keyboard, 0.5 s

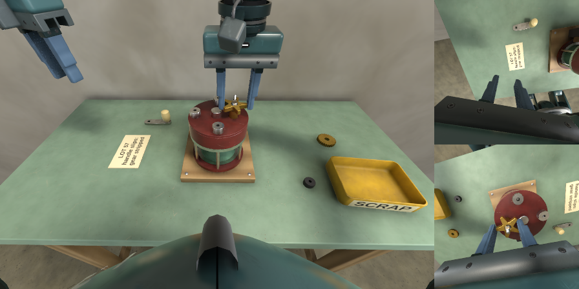R 36 186 295, 0 100 0, -100 0 2, 44. L -276 139 318, 0 100 0, 92 0 -40, 34. Base. Head 0 46. Camera 355, 0 72 70, 100 0 0

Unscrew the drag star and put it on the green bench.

R> a2 w2 q62 x10
